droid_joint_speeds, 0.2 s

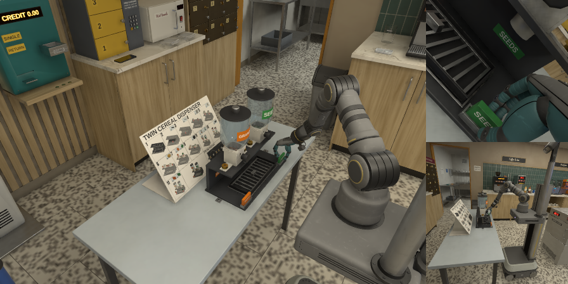R joints 44 53 -7 97 85 34 -126, 433 -297 42, 0 0 -100, 100 6 1, 24, tips 13 21 105, 18 57 106, 3 58 106. Torso joints 569. Base. Camera 36 762 887, 49 -66 -57, -81 -59 -1

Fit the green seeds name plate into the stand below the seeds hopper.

[-0.01, -0.05, -0.02, 0.03, -0.03, 0.01, 0.04, 0.69, 0.000, 0.000, 0.000, 0.000, 0.000, 0.000, 0.000, 0.000, 0.000, 0.000, 0.000, 0.000, 0.00]
